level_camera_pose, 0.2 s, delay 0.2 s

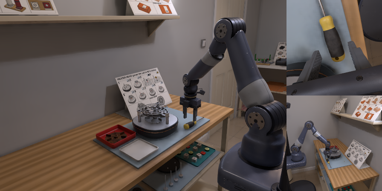R 240 499 1069, 0 100 1, 69 1 -73, 53. Base. Camera 571, -2 31 95, 100 5 0
R560625517500600501569501427053 B500500500

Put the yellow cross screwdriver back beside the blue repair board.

R565607512500600501569501427080
